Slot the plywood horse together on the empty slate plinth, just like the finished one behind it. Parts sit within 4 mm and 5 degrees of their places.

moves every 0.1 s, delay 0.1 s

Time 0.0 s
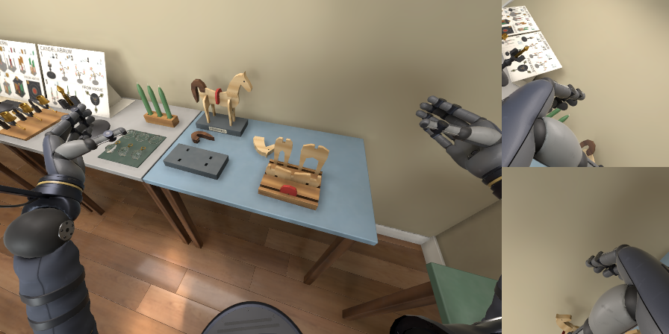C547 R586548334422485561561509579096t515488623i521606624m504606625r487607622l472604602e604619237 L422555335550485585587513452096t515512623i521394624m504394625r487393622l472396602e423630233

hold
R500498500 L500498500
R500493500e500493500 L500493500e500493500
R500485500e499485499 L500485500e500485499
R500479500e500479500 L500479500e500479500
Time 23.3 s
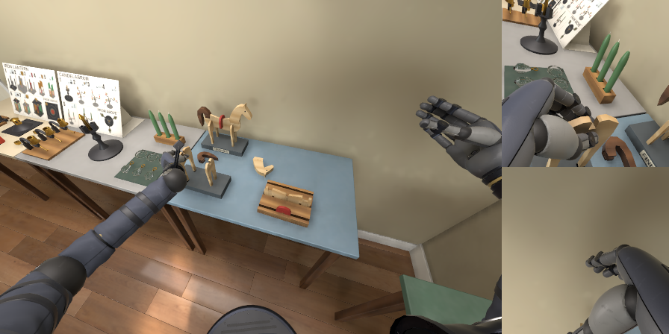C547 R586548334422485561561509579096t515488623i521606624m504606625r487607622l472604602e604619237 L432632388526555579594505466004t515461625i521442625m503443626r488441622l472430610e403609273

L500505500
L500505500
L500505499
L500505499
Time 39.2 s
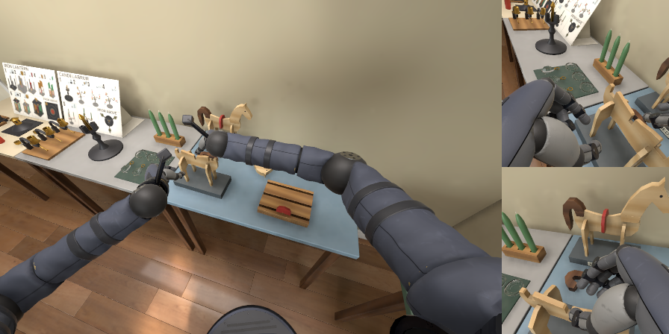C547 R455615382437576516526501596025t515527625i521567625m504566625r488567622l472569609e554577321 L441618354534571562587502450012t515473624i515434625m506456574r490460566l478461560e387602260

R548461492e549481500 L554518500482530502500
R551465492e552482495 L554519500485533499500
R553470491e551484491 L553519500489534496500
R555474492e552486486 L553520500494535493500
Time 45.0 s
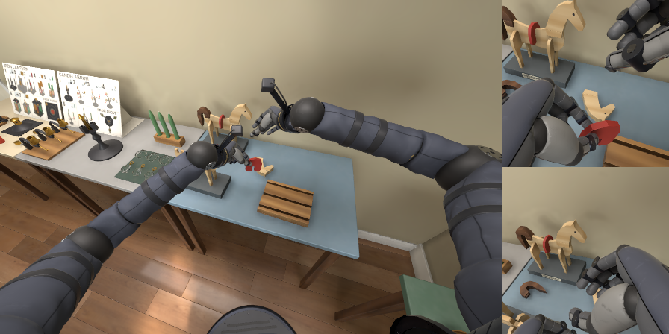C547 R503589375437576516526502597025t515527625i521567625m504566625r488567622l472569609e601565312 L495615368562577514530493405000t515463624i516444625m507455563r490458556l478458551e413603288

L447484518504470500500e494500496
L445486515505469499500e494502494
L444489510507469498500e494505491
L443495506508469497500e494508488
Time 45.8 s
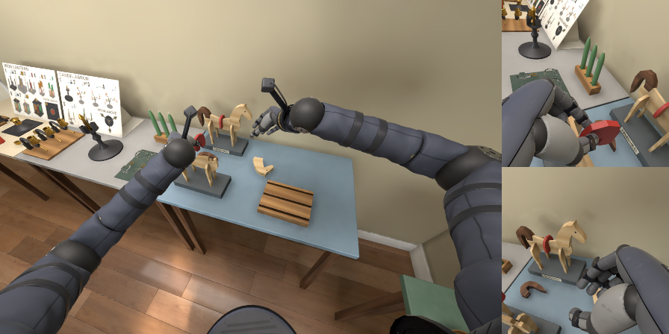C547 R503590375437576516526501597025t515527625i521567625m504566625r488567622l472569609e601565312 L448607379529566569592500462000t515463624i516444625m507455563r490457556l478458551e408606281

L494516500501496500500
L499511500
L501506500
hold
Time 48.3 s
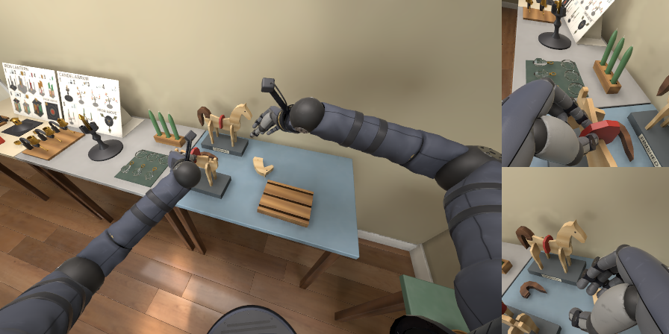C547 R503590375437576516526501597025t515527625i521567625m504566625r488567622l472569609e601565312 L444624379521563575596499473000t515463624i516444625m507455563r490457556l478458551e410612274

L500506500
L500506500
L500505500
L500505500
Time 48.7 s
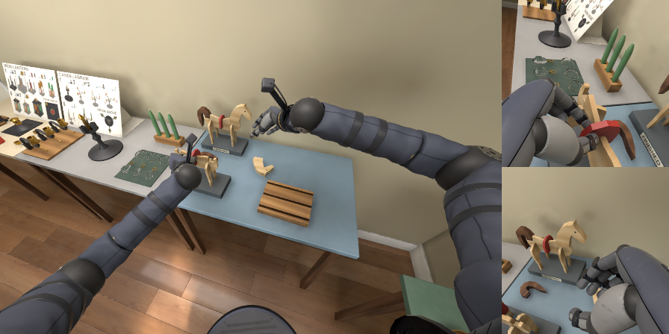C547 R503590375437576516526501597025t515527625i521567625m504566625r488567622l472569609e601565312 L444626379521563575596499473000t515463624i516444625m507455563r490457556l478458551e410613273

L500506500
L500505499
hold
hold
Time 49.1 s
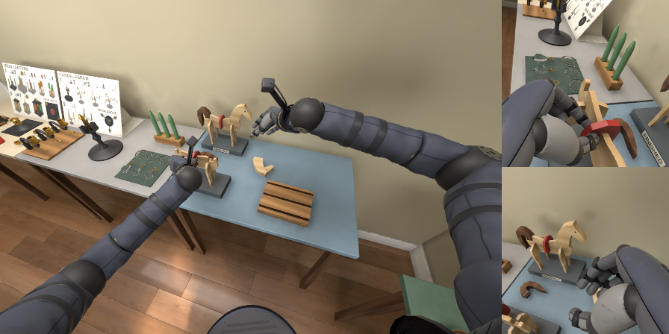C547 R503590375437576516526501597025t515527625i521567625m504566625r488567622l472569609e601565312 L444628379521563575596499473000t516463624i516444625m507455563r490457556l478458551e411614273

hold
hold
Lt502489497i502510497
Lt501496499i501504499
Lt500501500i500499500
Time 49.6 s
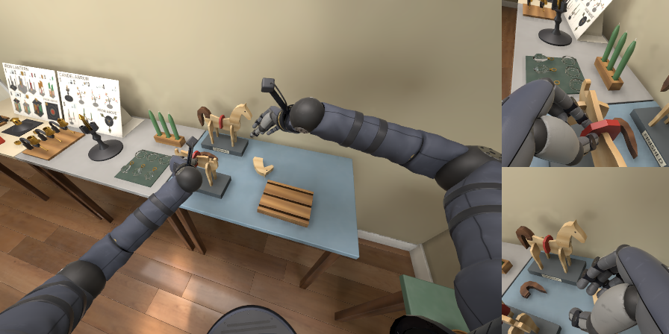C547 R503590375437576516526501597025t515527625i521567625m504566625r488567622l472569609e601565312 L444628379521563575596499473000t516463624i517444625m507455563r490457556l478458551e411614273

Lt499502500i499498500
Lt500503500i499497500
Lt500504500i499496500
Lt500506500i500494500m500501504r500500503l500501503
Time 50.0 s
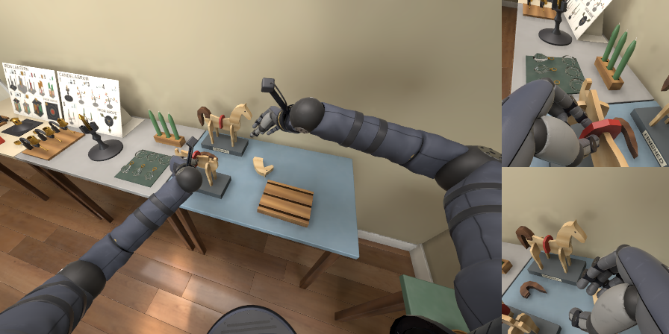C547 R503590375437576516526502597025t515527625i521567625m504566625r488567622l472569609e601565311 L444629379521563575596499473003t516466624i516441625m507455563r490457556l478458551e411614272

Li499494500r500501504
Lt499504500m500501508r500502507l501502506
Lm500500505l500501504
Li500499500m499499504r500500503l500500503
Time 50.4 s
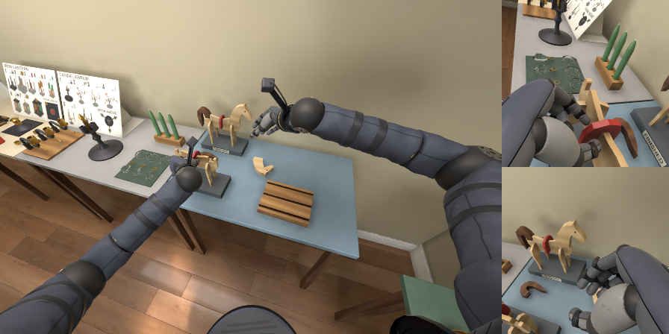C547 R503590375437576516526501597025t515527625i521567625m504566625r488567622l472569609e601565312 L444628379521563575596499473011t515472624i515434625m507457569r490459562l478460556e411614273

Lm499500502r500500502l500500502
L500499499m500500502r500500502
L498496495m500500502r500500502
L497493491m500500502r500500502l501500501e491498497
L495488485
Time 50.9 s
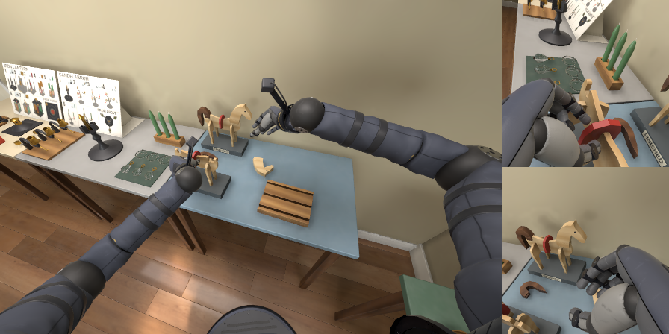C547 R503590375437576516526502597025t515527625i521567625m504566625r488567622l472569609e601565311 L443628378521563575596499473013t515472624i515434625m506456573r490459565l478461558e410614272

L493483480m500500501
L492482478
L493483479
L495487484
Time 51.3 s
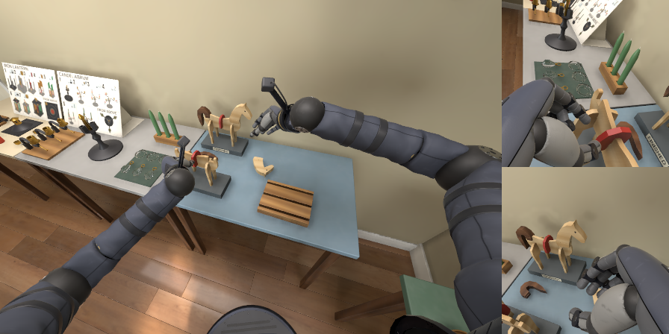C547 R503589375437576516526501597025t515527625i521567625m504566625r488567622l472569609e601564312 L441621370521563575596499473012t515473624i515434625m506456574r490459566l479461559e405613268

L497493491
L500498497
hold
hold
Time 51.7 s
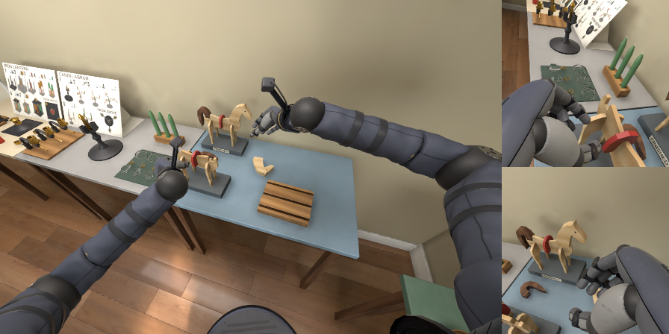C547 R503589375437576516526501597025t515527625i521567625m504566625r488567622l472569609e601564312 L439618366521563575596499473012t515473624i515434625m506456574r490459566l479461559e402612266

hold
B501500502
B503500509
B508500520
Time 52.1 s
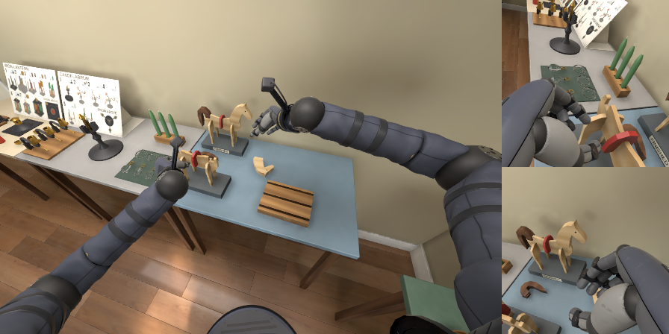C547 R503589375437576516526501597025t515527625i521567625m504566625r488567622l472569609e601565311 L439617366521563575596499473012t515473624i515434625m506456574r490459566l479461559e402612266

L498500500 B513500532
R497501502 L497501501 B517501543
B521501553
L498501500 B524501561
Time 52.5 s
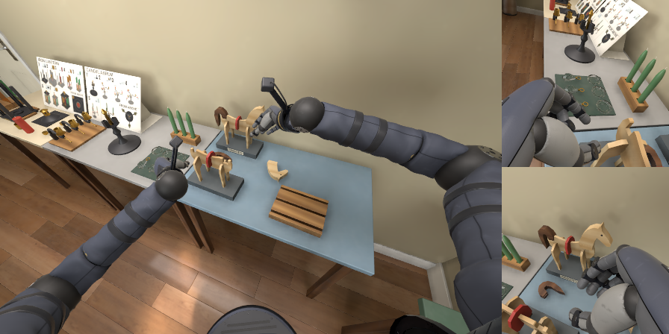C547 R503589375436576516526502597025t515527625i521567625m504566625r488567622l472569609e603565309 L439617366521563575596499473012t515473624i515434625m506456574r490459566l479461559e403612267

R499500500 B527502567
B529502574
B531502577
B531502578
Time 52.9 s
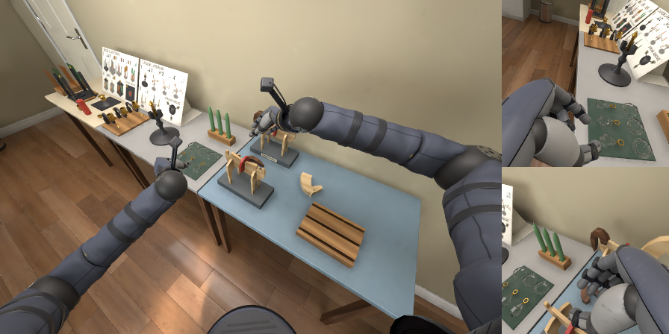C547 R503589375437576516526502597025t515527625i521567625m504566625r488567622l472569609e603565308 L439617365521563575596499473012t515473624i515434625m506456574r490459566l479461559e403612267

L499500500 B532502579
B531502577
B529502574
B527502568
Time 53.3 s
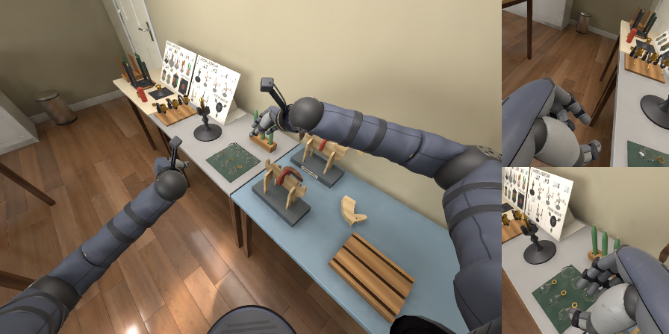C547 R503589375437576516526502597025t515527625i521567625m504566625r488567622l472569609e603565307 L439618365521563575596499473012t515473624i515434625m506456574r490459566l479461559e403612267

B524502561
B521501552
L501499499 B517501542
B513501531
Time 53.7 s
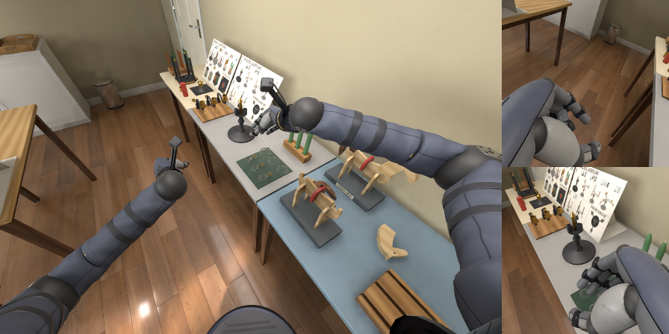C547 R503589375437576516526502597025t515527625i521567625m504566625r488567622l472569609e602565309 L439618365522563575596499473012t515473624i515434625m506456574r490459566l479461559e403612266

R502499499 L502499499 B508501521
R502499498
R503499498 L502499499
hold
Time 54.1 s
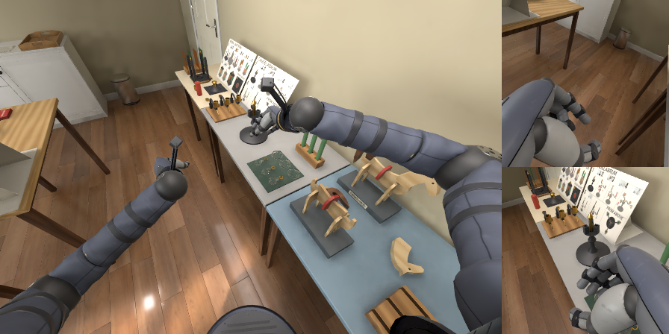C547 R503589375437576516526502597025t515527625i521567625m504566625r488567622l472569609e601564311 L439618365522563575596499473012t515473624i515434625m506456574r490459566l479461559e402612265

hold
hold
hold
hold
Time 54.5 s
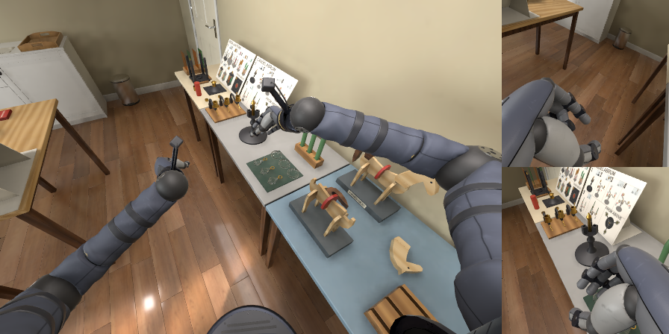C547 R503589375437576516526501597025t515527625i521567625m504566625r488567622l472569609e601565311 L439618366521563575596499473012t515473624i515434625m506456574r490459566l479461559e402612266

hold
hold
hold
B500500500
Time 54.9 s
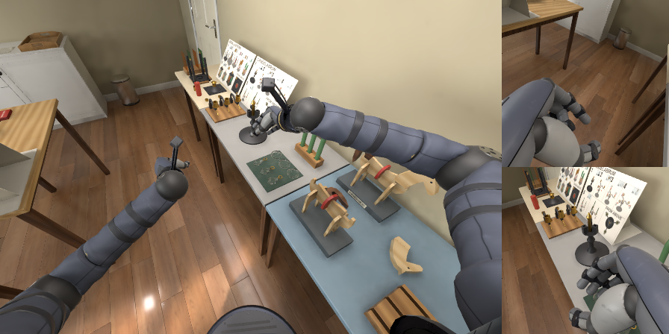C547 R503589375437576516526501597025t515527625i521567625m504566625r488567622l472569609e601565312 L439617366521563575596499473012t515473624i515434625m506456574r490459566l479461559e402612266

Rt500497500i500505501m500497499r500499500
Rt499486502i498517503m501485488r500490495l501495499
Rt499472501i496529501m502477469r502474476l505481490
Rt500467498i495531497m501484462r502475459l508470471
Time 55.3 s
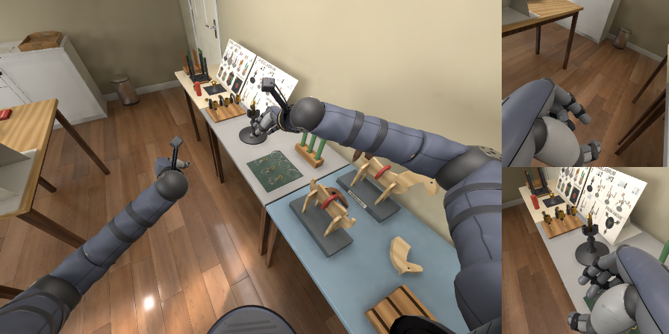C547 R503589375437576516526501597034t515518626i520579628m505555616r488560618l473565608e601565312 L439617366521563575596499473012t515473624i515434625m506456574r490459566l479461559e402612266

Rt501476496i496520495m501494466r502487456l505477456
Rt501487497m501500482r501497474l501491464
Rm501499492r500501488l500501482
Rm500500497r500501496
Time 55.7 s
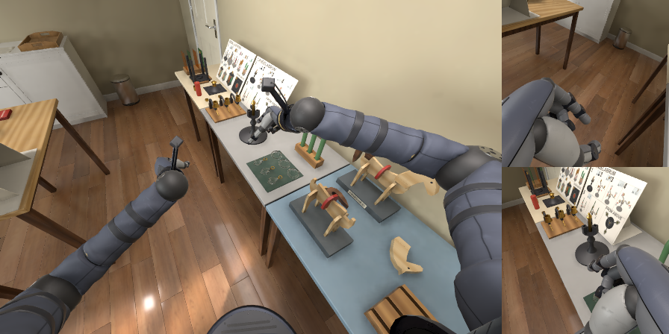C547 R503589375437576516526501597069t515488623i515601625m506544576r490539570l479538563e601565311 L439618366521563575596499473012t515473624i515434625m506456574r490459566l479461559e402612266

Rr500500498l500500499
Rr500500498l500500499
R505503499501503499500t500510501i500496500
R514509498502507497500i500496500r500501499
R526518497502513494500t500508501i500498500
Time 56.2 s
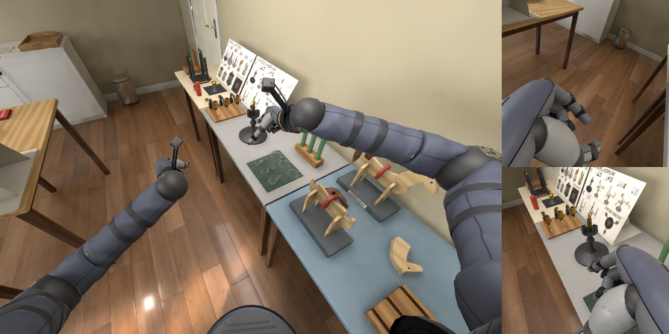C547 R504590375437576517528501596066t515490623i515599626m506544574r490540566l479539560e601565311 L439618366521563575596499473012t515473624i515434625m506456574r490459566l479461559e402612266

R538525496502519492500
R545530496501524491500i500504498e508509492
R548532496499526490500i500506498e504507495
R549533497495527490500t500507501i500503500m500500499r500500499l500500499e501508497
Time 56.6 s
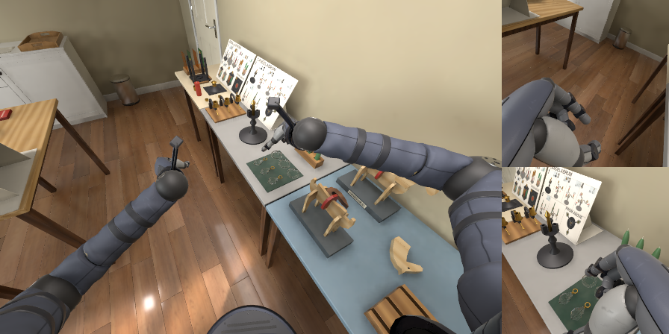C547 R519600374452581534551494586055t515498624i515593627m506544574r490540566l479539560e605568308 L439617366521563575596499473012t515473624i515434625m506456574r490459566l479461559e402612266

R550534498490527490500t499500500i500506498m500499500r499500500l500501500e497507500
R550534500486527490500t500499500i500502499r499500500l501500500e495506502
R550534500483526491500i500500499m500500501r500500501l500500501e494505503
R550533500480525492500t500508501i500493502m500500499r501500499l500500499
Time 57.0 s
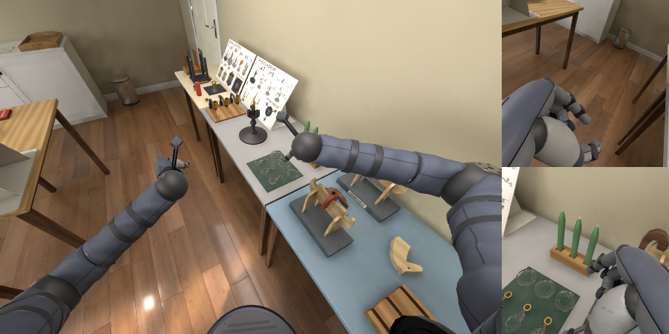C547 R542614374479591537579494561055t515500625i515597626m506543574r489540566l479539560e605571307 L439618366521563575596499473012t515473624i515434625m506456574r490459566l479461559e402612266

R550533501476524492500t500499500i500499500m500501500r501500500l501500500
R550532502474523493500t500504500i500495500m500500499r500500499l500500499
R550532503472521494500t500511500i500487500m500500497r500500497l500500498
R545530503472518496500t501522500i501481500l500500497
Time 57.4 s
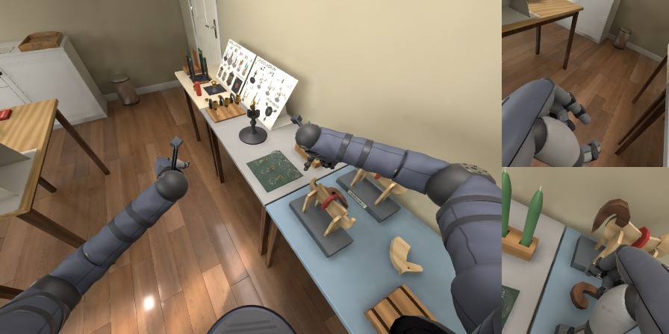C547 R564629374499600508595498530051t515502625i515591628m506544574r490540566l479539559e601574309 L439617366521563575596499473012t515473624i515434625m506456574r490459566l479461559e402612266

R538527502475515497500i501484499m500500497r500500497
R534525501478512498500t500485499i500516498m500500503r500500502l500500502
R529525500482509498500i499521498m500500502r500500502l500500502
R523525499486507499500i499517498m500500503r500500502
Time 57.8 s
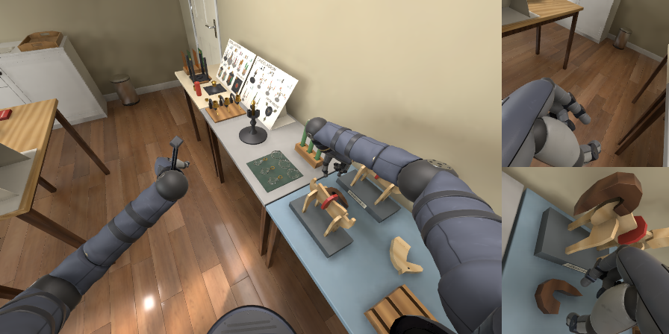C547 R581641373501595470600501508029t516517626i516578628m506543571r490540563l479539557e589577314 L439617366521563575596499473012t515473624i515434625m506456574r490459566l479461559e402612266

R514520498491505499500r500500502l500500501
R507512498
hold
R502501500500500499500
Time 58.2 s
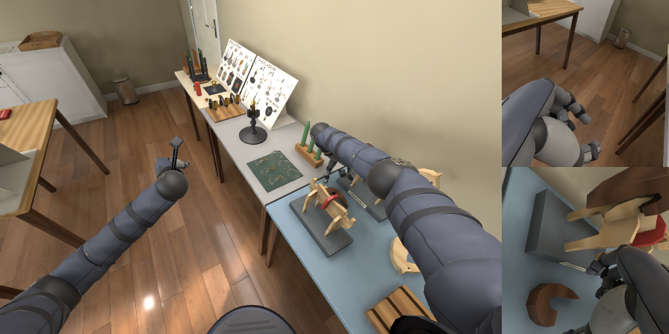C547 R588649372499590456600501500055t515498624i515595626m506543574r490540566l478539559e577580318 L439618366521563575596499473012t515473624i515434625m506456574r490459566l479461559e402612266

R501500500
hold
hold
R500505499
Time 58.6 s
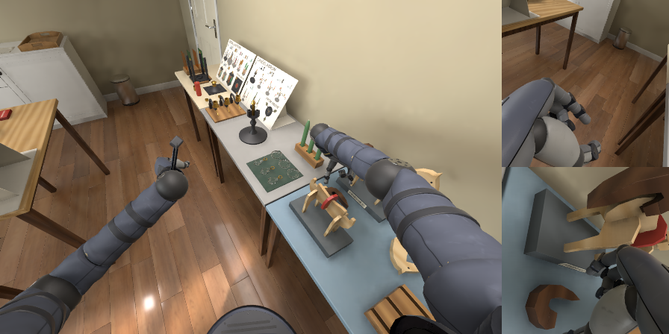C547 R588649372500590456600500500056t515498624i515595626m506543574r490540566l478539559e576580318 L439617366521563575596499473012t515473624i515434625m506456574r490459566l479461559e402612266

R499511497
R498519496
R498523495
R499524495501500500500
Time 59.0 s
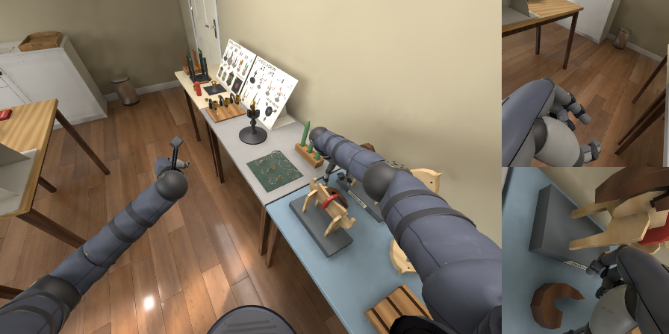C547 R588654371500590456600500500056t515498624i515595626m506543574r490540566l478539559e574582318 L439617366521563575596499473012t515473624i515434625m506456574r490459566l479461559e402612266

R499521496
R500518496
R500514497
R500510497
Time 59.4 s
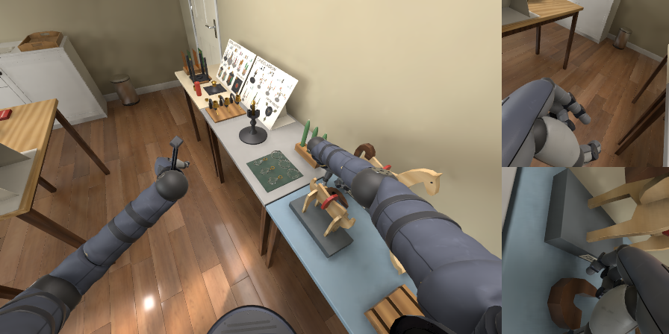C547 R587663369500590457600500500056t515498624i515595626m506543574r490540566l478539559e569586317 L439617366521563575596499473012t515473624i515434625m506456574r490459566l479461559e402612266

R500506498
R500503499
R500501500
hold
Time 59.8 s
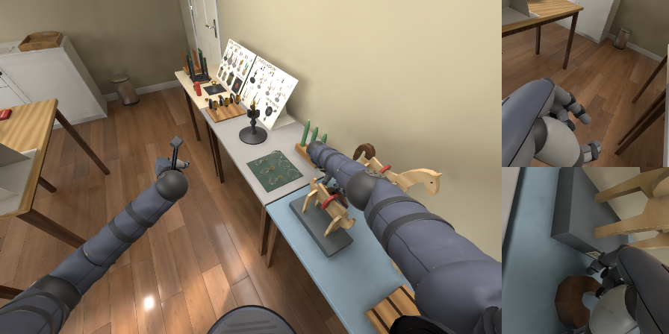C547 R587666368500590457600500500056t515498624i515595626m506543574r490540566l478539559e567588316 L439617366521563575596499473012t515473624i515434625m506456574r490459566l479461559e402612266

hold
Rt500505500i500497500
hold
Rt500505500i500497500
Rt500504500i500497500
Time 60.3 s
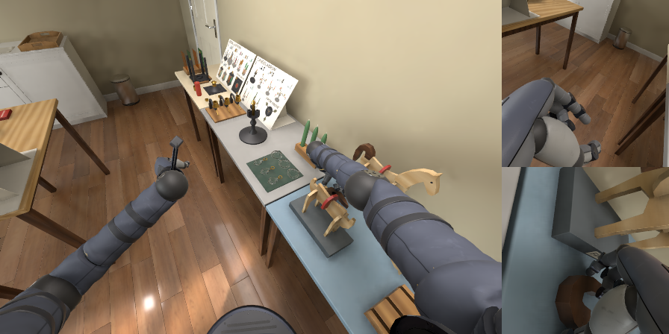C547 R587666368500590457600500500050t515503624i515592626m506543574r490540566l478539559e567588316 L439617366521563575596499473012t515473624i515434625m506456574r490459566l479461559e402612266

Rt500505500i500497500
Ri500497500
Rt500504500i500497500
Rt500504500i500497500
Rt500502500i500499500
Rt500508500i500492500m500500498r500500498l501500499
Rt500515499i501485500m500500497r500500497l501500497
Rt500517499i501483500m500500497
R500498500t501518498i501482499m500500497r500500497l501500497
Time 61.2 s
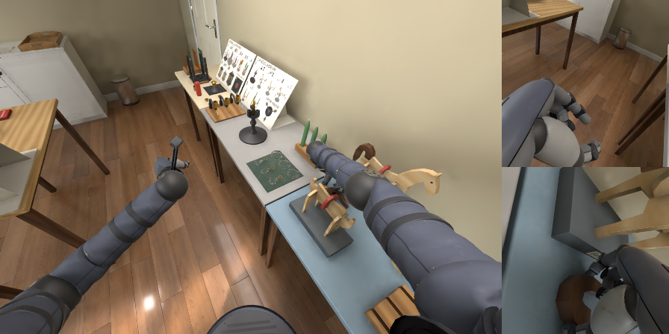C547 R587666368500590457600500500041t515509624i515587626m506543572r490540565l479539558e567588316 L439617366521563575596499473012t515473624i515434625m506456574r490459566l479461559e402612266

R500493500m500500497r500500497
R500486500500499501500m500500497r500500497l500500498
R499476499501498503500m500500497r500500497l500500498e540486497
R497468498502496506500
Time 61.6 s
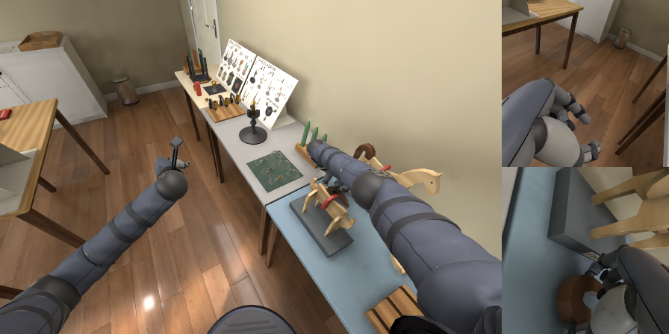C547 R587663369500590457600500501041t515509624i515587626m506543568r491540561l479539555e572587316 L439618366521563575596499473012t515473624i515434625m506456574r490459566l479461559e402612266

R494463496504492510500m500500497r500501497l500501498
R491460496505489514500
R490456495506486518500m500501497l500501498
R487453494508483522500r499501499l500501499
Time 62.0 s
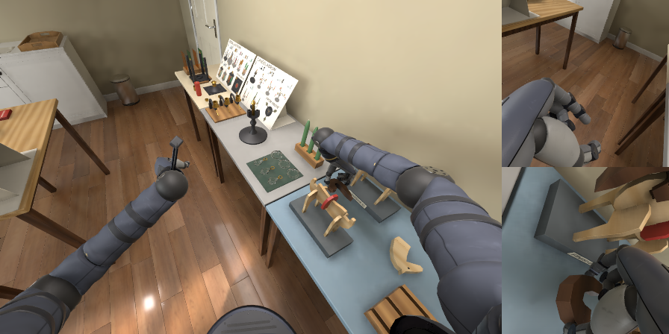C547 R584649368492592461598513512041t515509624i515587626m506543565r491540558l479540552e594579311 L439618366521563575596499473012t515473624i515434625m506456574r490459566l479461559e402612266

R485454493510480525500
R485458493510479526500e539483472
R485462494510479527500r500501499l500501499e533486472
R484465495510479527500e527491473
